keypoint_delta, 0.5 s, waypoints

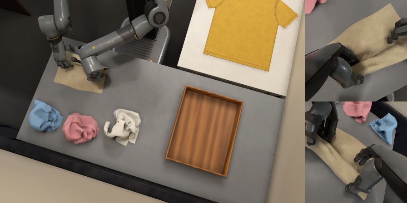R -430 1121 469, 21 97 15, -19 19 -96, 67, tips 16 5 124, 27 88 124, 6 89 125, -16 89 121. L -303 1124 413, 0 69 72, 23 -70 68, 32, tips 17 -23 124, 26 -71 125, 6 -71 124, -14 -68 121. Base. Camera 1165, 0 98 20, 100 0 0

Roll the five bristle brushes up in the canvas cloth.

R511511535484526444485485450t500500500i500500500m500501500r500500500 L500500500499503497501497503t500499500i500500500m500500500r500500500 B500500500
